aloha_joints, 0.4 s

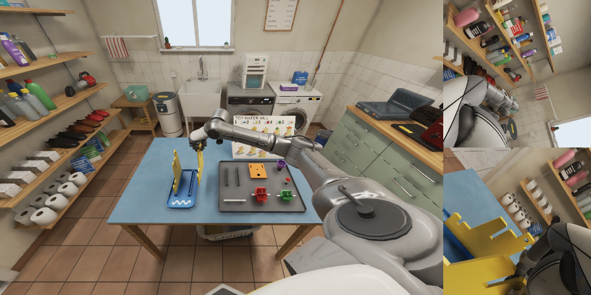R joints 48 48 -45 100 64 -58 -22, 716 -185 1055, 27 -10 -96, 37 93 0, 1, tips 17 40 135, 25 57 136, 6 57 135, -12 54 132. L joints 36 135 -53 135 -55 -30 -81, 509 352 1468, 69 -71 16, -72 -64 26, 104, tips 9 10 133, 25 -112 135, 6 -113 135, -11 -113 131. Torso joints 870. Base. Head -26 41. Camera 131 -36 1578, 68 -33 -65, -43 -90 0
[0.625, 2.353, -0.924, 2.356, -0.956, -0.516, -1.410, 1.00, 0.009, 0.010, 0.133, 0.025, -0.112, 0.135, 0.006, -0.113, 0.135, -0.011, -0.113, 0.131, 0.834, 0.836, -0.792, 1.749, 1.119, -1.020, -0.380, 0.01, 0.017, 0.040, 0.135, 0.025, 0.057, 0.136, 0.006, 0.057, 0.135, -0.012, 0.054, 0.132, 0.870, 0.000, 0.000, 0.000, -0.448, 0.710]

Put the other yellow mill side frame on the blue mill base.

[0.627, 2.355, -0.925, 2.359, -0.957, -0.517, -1.409, 1.00, 0.009, 0.010, 0.133, 0.025, -0.112, 0.135, 0.006, -0.113, 0.135, -0.011, -0.113, 0.131, 0.883, 0.707, -0.843, 1.662, 1.045, -1.020, -0.326, 0.00, 0.018, 0.058, 0.128, 0.023, 0.046, 0.132, 0.007, 0.055, 0.133, -0.011, 0.051, 0.130, 0.870, 0.000, 0.000, 0.000, -0.445, 0.711]
